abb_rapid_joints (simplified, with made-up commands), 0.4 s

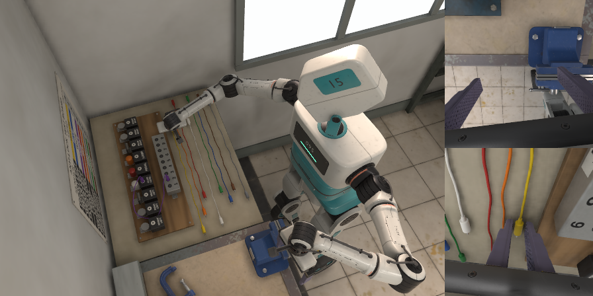R joints 55 53 -57 69 42 -95 -72, 498 -572 16, -7 -49 -87, 99 -15 0, 21. L joints 125 61 -102 108 112 -103 48, 399 300 281, 0 0 -100, 0 -100 0, 128. Torso joints 399. Base. Camera 742 540 1576, -22 -48 -85, -89 45 -2
T_ROB_R: MoveAbsJ [55.0,53.5,-57.2,69.0,41.9,-95.4,-71.5], v10, fine, tool0;
T_ROB_R: g_MoveTo 20.7;
T_ROB_L: MoveAbsJ [124.8,61.0,-101.8,108.0,111.8,-102.7,47.7], v10, fine, tool0;
T_ROB_L: g_MoveTo 128.0;
Set_torso [399.3];
Set_base [0.0,0.0,0.0];

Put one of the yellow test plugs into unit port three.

T_ROB_R: MoveAbsJ [55.3,53.6,-57.2,69.5,41.9,-96.0,-71.5], v20, fine, tool0;
T_ROB_R: g_MoveTo 0.0;
